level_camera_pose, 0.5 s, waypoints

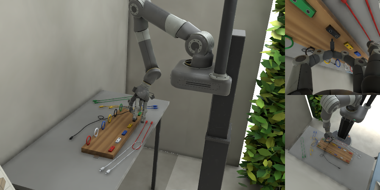R -26 764 1647, -43 88 -21, 44 0 -90, 0, tips 0 -11 157, 30 104 171, 0 6 159, -30 104 172. Base. Camera 851, 2 37 93, 100 -6 0
R493691662457588479544500410000t500500500i500500500m500500500r500500500 B500500500

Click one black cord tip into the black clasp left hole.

R496691660436570467546500411001t500518487i500497502m500472477r500497502
